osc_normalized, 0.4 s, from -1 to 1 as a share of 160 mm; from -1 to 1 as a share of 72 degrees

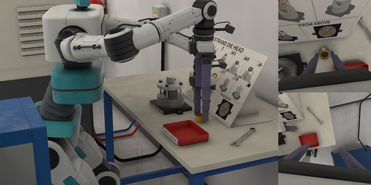R 479 -345 225, 0 0 -100, 0 -100 0, 128. L 521 -75 29, 0 0 -100, 35 -94 0, 54. Base. Camera 255 -1767 706, 1 95 -32, 100 -2 -2

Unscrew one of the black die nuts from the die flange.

[0.000, 0.000, 0.000, 0.000, 0.000, 0.000, -1.00, 0.002, 0.001, 0.279, 0.001, 0.004, -0.285, 0.15, 0.000, 0.000, 0.000]
